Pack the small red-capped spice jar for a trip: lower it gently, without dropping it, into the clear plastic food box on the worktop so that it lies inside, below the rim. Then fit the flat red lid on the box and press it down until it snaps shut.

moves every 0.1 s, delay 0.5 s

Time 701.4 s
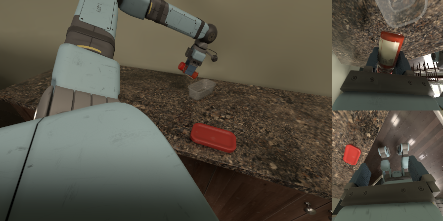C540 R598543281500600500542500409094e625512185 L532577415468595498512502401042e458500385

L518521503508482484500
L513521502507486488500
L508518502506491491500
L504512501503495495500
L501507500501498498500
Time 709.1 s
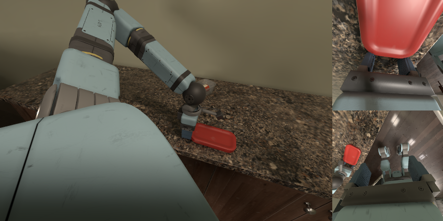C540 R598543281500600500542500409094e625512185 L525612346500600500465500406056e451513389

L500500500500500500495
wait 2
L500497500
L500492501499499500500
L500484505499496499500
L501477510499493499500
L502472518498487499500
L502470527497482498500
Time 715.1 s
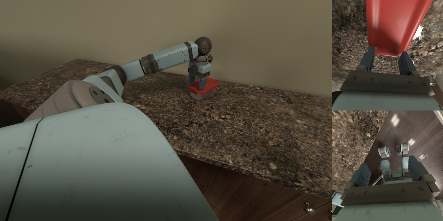C540 R598543281500600500543500409094e625511185 L543591409500600500561500421060e449571389

hold
hold
hold
hold
L499504500
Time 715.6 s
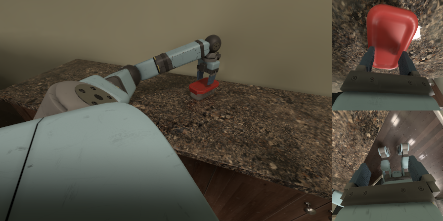C540 R598543281500600500542500409094e625511185 L555592418499600500561500421060e462571390

L499507501
L499509501
L499509501
L500509500
L500508500
L500511500
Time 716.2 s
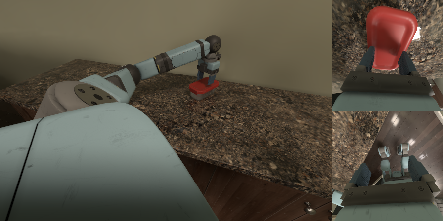C540 R598543281500600500542500409094e625511185 L555592418500600500561500421060e462571391

L500514500
L500516500
L501517500
hold
hold
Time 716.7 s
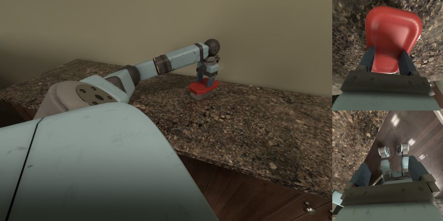C540 R598543281500600500543500409094e625512186 L555596419500600500561500421060e461572391

hold
L500514500
L500509500
L500499500
L501487500
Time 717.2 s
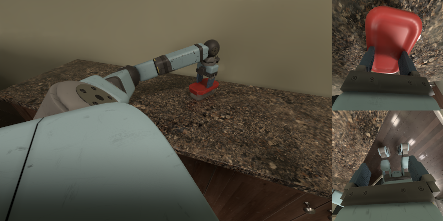C539 R598543281500600501542501409094e625512186 L555596419500600501561500421060e461572391

L500473500
L499463498500500500534e503484504
L498460495e500474506
L495459493e495473505
L493460490e493474504
L492463488e491476503
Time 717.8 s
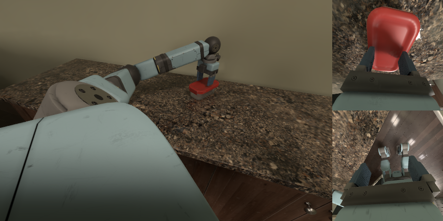C540 R598543281500600500542500409094e625511185 L554592418500600500561500421060e461571390

L493471490e494483502
L495482494500500500500e496489501
L498492497
hold
hold
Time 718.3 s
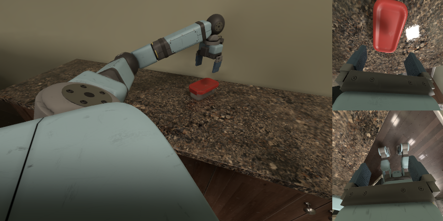C540 R598543281500600500542500409094e625512185 L552570415500600500561500421094e461559393

hold
hold
hold
hold
hold
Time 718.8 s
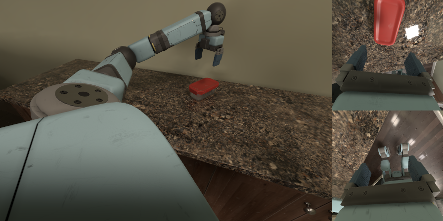C540 R598543281500600500543500409094e625512185 L550563412500600500561500421094e459554394

hold
hold
hold
hold
hold
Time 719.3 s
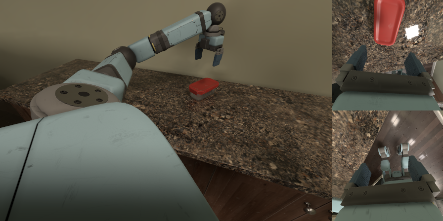C540 R598543281500600500542500409094e625512185 L550563412500600500561500421094e459554394

done
